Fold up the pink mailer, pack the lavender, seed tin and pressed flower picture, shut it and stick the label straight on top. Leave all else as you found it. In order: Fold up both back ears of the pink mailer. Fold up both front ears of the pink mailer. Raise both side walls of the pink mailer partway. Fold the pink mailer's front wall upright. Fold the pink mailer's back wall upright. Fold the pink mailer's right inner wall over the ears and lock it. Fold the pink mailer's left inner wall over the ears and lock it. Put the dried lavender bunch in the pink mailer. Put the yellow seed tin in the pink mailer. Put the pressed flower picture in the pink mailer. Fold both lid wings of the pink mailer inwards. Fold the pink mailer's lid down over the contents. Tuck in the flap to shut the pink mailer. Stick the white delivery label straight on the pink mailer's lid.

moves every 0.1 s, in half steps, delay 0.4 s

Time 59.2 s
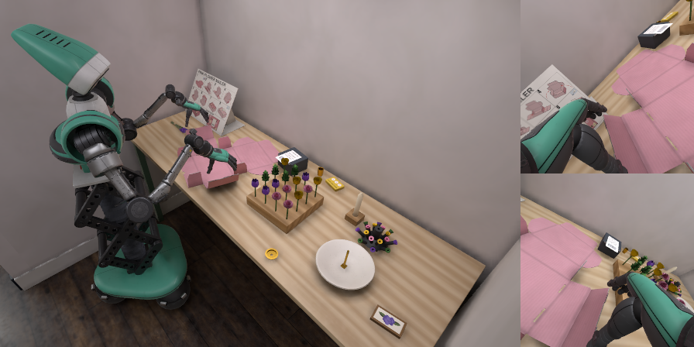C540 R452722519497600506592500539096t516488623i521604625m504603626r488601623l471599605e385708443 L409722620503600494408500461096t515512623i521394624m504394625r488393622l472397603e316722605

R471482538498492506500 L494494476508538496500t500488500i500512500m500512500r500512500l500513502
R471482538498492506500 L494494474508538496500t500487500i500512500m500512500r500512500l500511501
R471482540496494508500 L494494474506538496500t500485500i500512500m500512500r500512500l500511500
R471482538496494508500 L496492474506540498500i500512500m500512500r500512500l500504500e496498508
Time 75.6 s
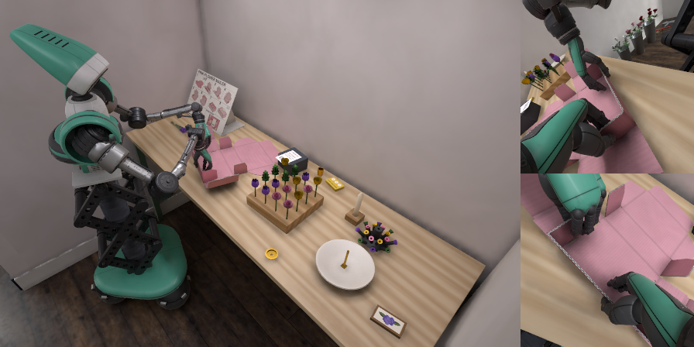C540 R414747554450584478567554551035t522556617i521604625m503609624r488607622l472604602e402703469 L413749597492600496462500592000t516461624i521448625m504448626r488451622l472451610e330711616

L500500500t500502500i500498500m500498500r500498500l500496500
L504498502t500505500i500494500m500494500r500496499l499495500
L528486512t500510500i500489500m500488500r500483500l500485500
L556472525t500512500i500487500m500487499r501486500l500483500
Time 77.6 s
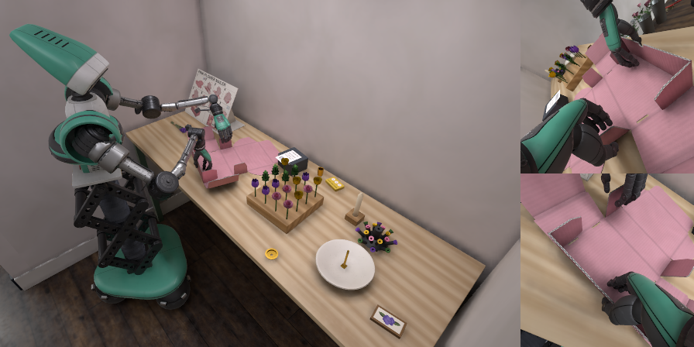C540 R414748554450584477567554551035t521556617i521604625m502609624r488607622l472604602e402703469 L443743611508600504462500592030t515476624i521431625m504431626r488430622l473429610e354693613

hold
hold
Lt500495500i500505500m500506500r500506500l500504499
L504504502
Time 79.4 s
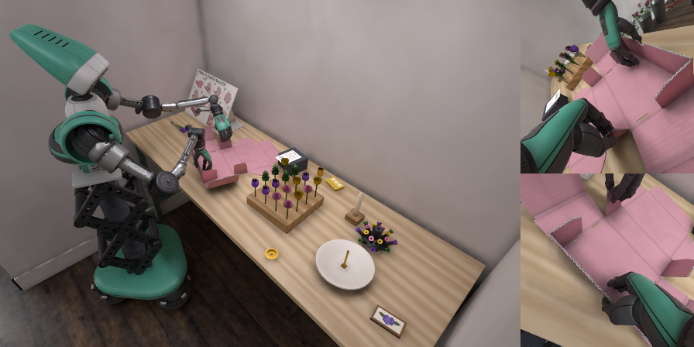C540 R414747554450584477567554551035t521556617i521604625m502609624r488607622l472604602e402703469 L444744611508600504462500592001t515464625i521448626m504447626r487448622l472445609e355693613

Lr501506497
Lt503473488i497513494
Lt503472487
L500502500502500494500
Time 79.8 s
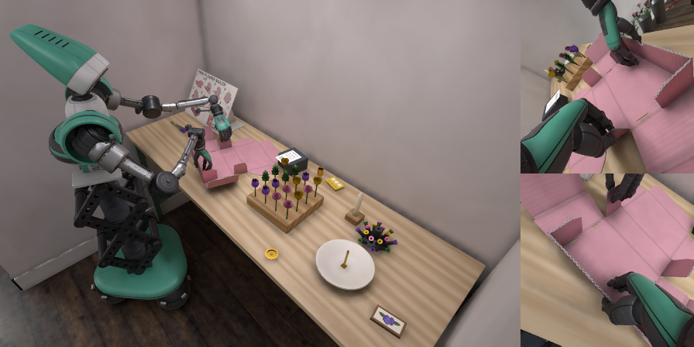C540 R414747554450584478567554551035t521556617i521604625m502609624r488607622l472604602e402703469 L444744611508600504462500593000t515462624i523449625m503449625r487450622l472450609e355693613

L492502498506500484500
L486500494510500474500
L482502492512500472500
L480502490512500472500
L480504490512500472500
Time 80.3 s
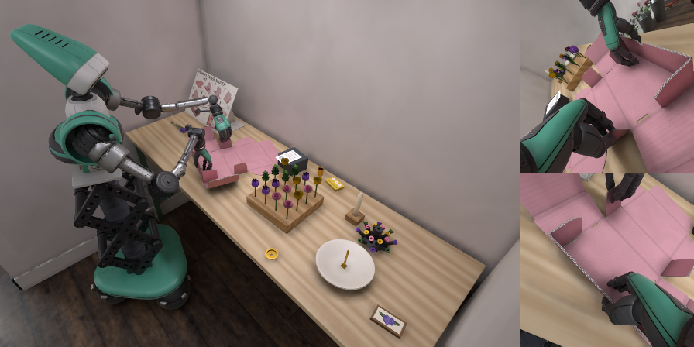C540 R414748554450584478567554551035t521556617i521604625m502609624r488607622l472604602e402703469 L444744611511599505462500593000t515462624i523450625m504450626r487450622l472451609e354694613

L482506490512500472500
L482506490512500472500
L480508490512500472500
L480510490510500472500
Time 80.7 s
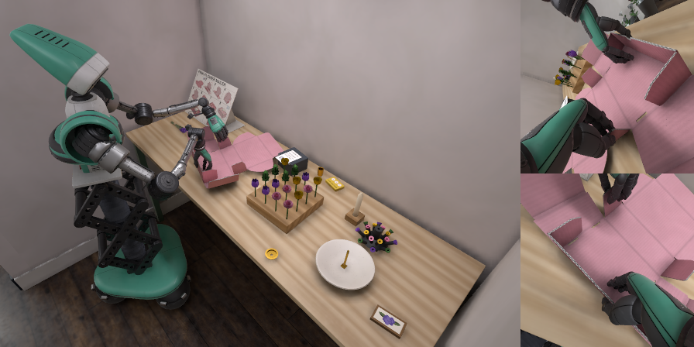C540 R414748554450584478567554551035t521556617i521604625m502609624r488607622l472604602e402703469 L440743609531594513462500593000t515462624i523450625m504450626r487450622l472451609e340705616

L480510490510502472500
L480512490512502472500
L480514490512500472500
L482514490512500472500
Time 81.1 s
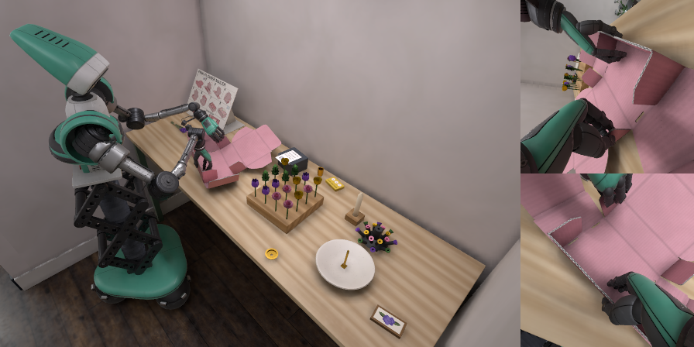C540 R414748554450584478567554551035t521556617i521604625m502609624r488607622l472604602e402703469 L437743608550584521462500592000t515462624i523450625m504450626r487450622l472451609e327712616

L486514494510500478500t505472487m501509494
hold
L498508498500500498500
hold
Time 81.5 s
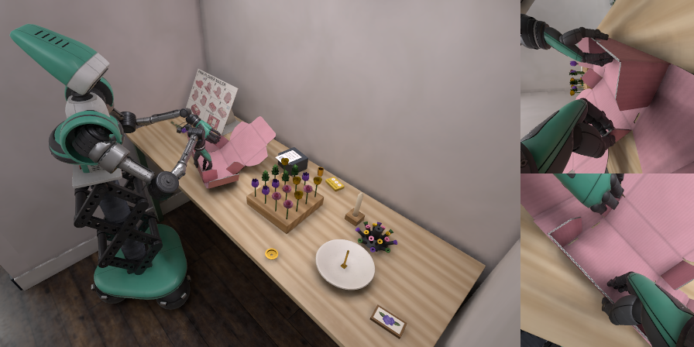C540 R414748554450584478567554551035t521556617i521604625m502609624r488607622l472604602e402703469 L434743606566570527462500593000t515462624i523450625m504450626r487450622l472451609e315717615

L502506500
hold
L494512498500500500500
L480520492500500498500
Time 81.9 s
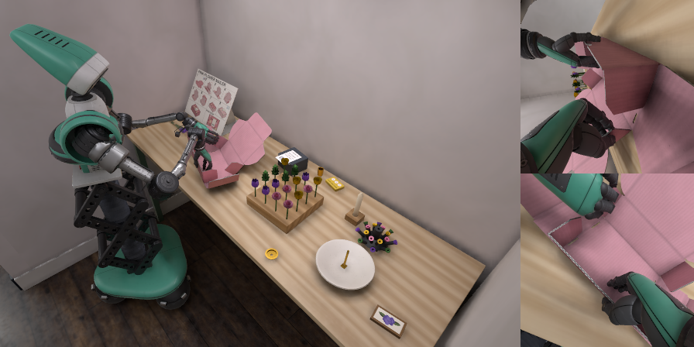C540 R414748554450584478567554551035t521556617i521604625m502609624r488607622l472604602e402703469 L433744606571564529462500593000t515462624i523450625m503450625r487451622l472451609e309718614

L470530488
L468538486498500504500e466508488
L472544488496500512500e478508488
L478548492492500520500
L486544496490500520500t508471487m501508496l501501499
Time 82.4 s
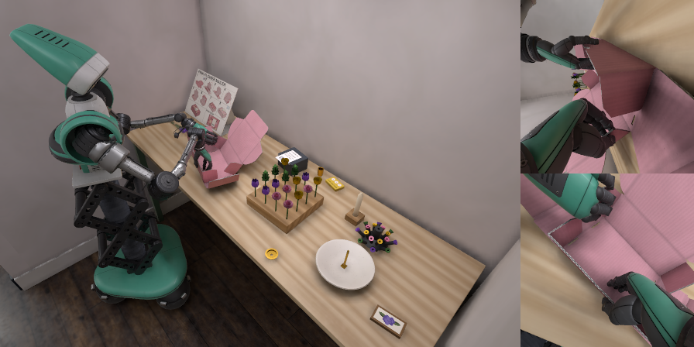C540 R414747554450584478567554551035t521556617i521604625m502609624r488607622l472604602e402703469 L430745605573562530462500593000t514462624i523450625m503450625r487451621l472451609e307719614

L494532500
L500522504496498508500
L502518506t510470486i497510495l499500500
hold
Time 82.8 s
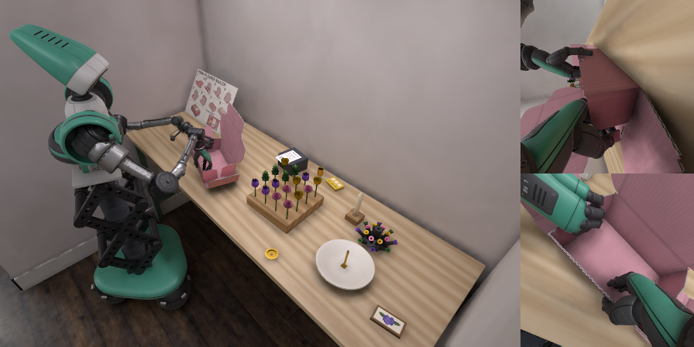C540 R414747554450584478567554551035t521557617i521604625m502610624r488607622l472604602e402703469 L425750602569567528463500593000t512463624i523451624m503451624r487450622l472450609e303720612

hold
Lt511470487i499508497l499501500
L502518506
L502520504498498500500
L502520504500498496500t512469486i500507497m502507497
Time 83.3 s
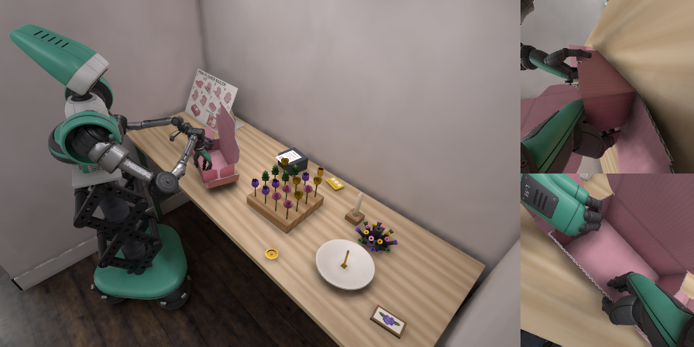C540 R414747554450584478567554552035t521557616i521604625m502610624r488607622l472604602e402703469 L424751602567569527463500593000t512463624i521451624m503451624r487450622l472450609e303720612

L500522504500498496500
L500522506500498498500
L500522506500500500500
Li500508496m500507497l498502500
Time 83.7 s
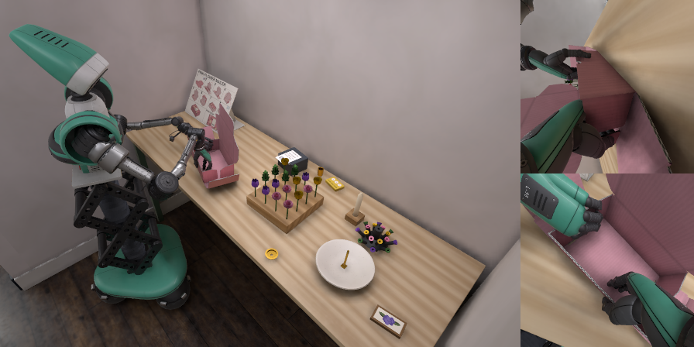C540 R414747554450584478567554552035t521557616i521604625m502610624r488607622l472604602e402703469 L424752602568568527463500593000t512463624i520451624m503451624r487450622l472450609e302720612

Lt506472487i500512494r501504498l501502499
hold
Rt494478508i500495501m501492502r500495500l500497502
R504516498i500490501m501486502r500489500l500493504
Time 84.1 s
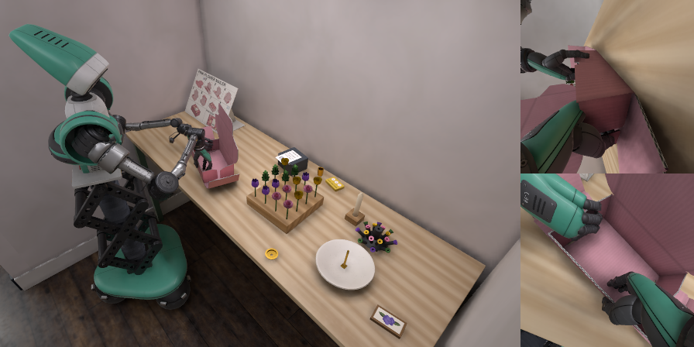C540 R414747554450584478567554552035t521557616i521604625m503610624r488607622l472604602e402703469 L424752602570566528463500593000t513463624i520450625m504450625r487450622l472450609e301720612

R502494498i500490500m501486501r500488500l501492504
R498448498t498490502m500487500r500489500l501492504
R502402500t500495501i500493499m500488500r500488500l501491504
R502386500500496500500t500496500i500489500m500488500r500488500e530462510
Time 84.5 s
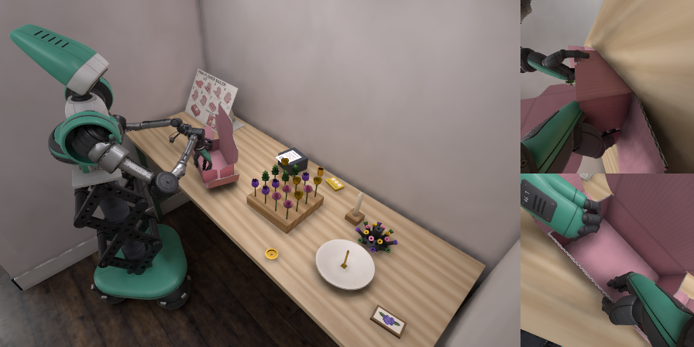C540 R414748554450584478567554551035t520555617i521602625m503609624r488606622l472604602e402703469 L424752602570566528463500593000t512463624i523451624m503450625r487450622l473450609e301720612

R508402496504490496500t500496500i500488500m500488500r500489500l500490502e534452496
R518432490508482490500t500481500e528454478
R524462484512474484500m500496500l499496500e514468466
R526482482516470482500l500498500
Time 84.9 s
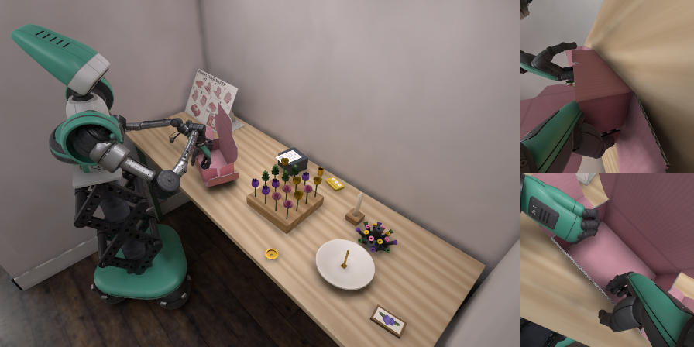C540 R414738553447582477565556550042t515534624i521591625m504591625r488591622l473594607e404701470 L424752602570566528463500593000t512463624i523451624m503451624r488450621l473451609e301720612

R526492482516472480500l500498500
R528496482516472480500
R528496484516472480500
R526496482516470480500e487502458
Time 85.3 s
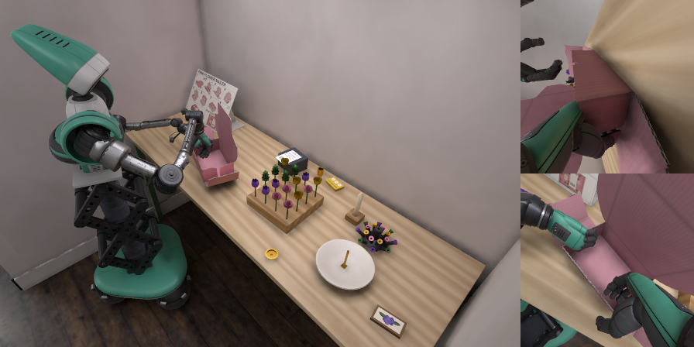C540 R417723551456587476563549561045t515520625i521580625m504579625r488580622l472584610e410693466 L424752602570566528463500593000t512463624i523451624m503451624r488450621l473451609e301720612

R526498480514470480500
R526498480514472482500
R528496480516472482500
R530498476516470482500
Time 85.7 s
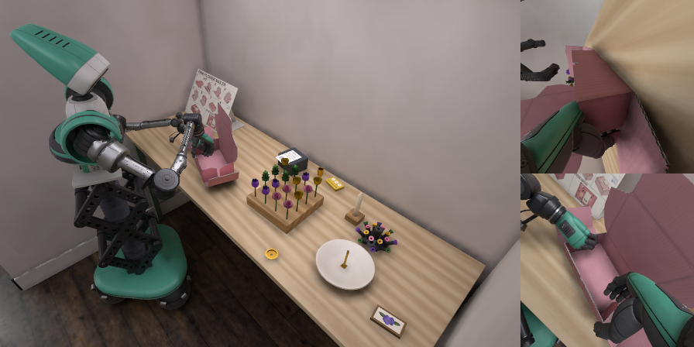C540 R423722547474594479554532578050t515514625i521579625m504579625r488580622l472582610e408691457 L424752602570566528463500593000t512463624i523451624m503451624r488450621l473451609e301720612

R532500470516468482500
R535502464514468486500
R539502459514468486500
R543504453512468488500
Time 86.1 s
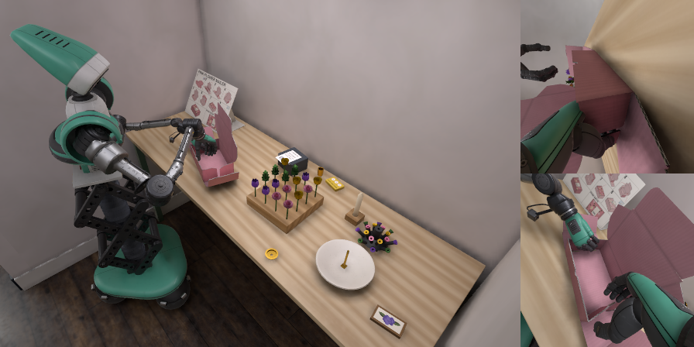C540 R429721543491599486540516590050t515514625i521579625m504579625r488580622l472582610e405691448 L424752602570566528463500593000t512463624i523451624m503451624r488450621l473451609e301720612

R543506449512466488500
R545506447512464490500
R545504449512464488500
R545504449512466488500
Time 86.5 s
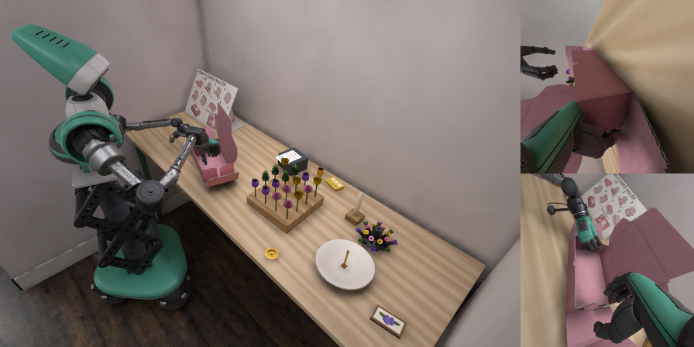C540 R436721536505600496520502598050t515514625i521579625m504579625r488580622l472582610e401687437 L424752602570566528463500593000t512463624i523451624m503451624r488450621l473451609e301720612

R543506447512466488500
R545506447512464488500
R547508445512464488500
R549514441514464490500
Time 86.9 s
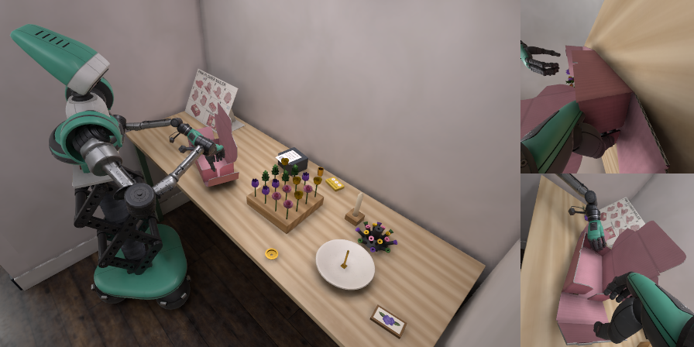C540 R445722525513599508496493600050t515514625i521579625m504579625r488580622l472582610e396683429 L424752602570566528463500593000t512463624i523451624m503451624r488450621l473451609e301720612

R547530439514470494500
R539558441516480498500
R529584454514490502500
R516602476510496502500
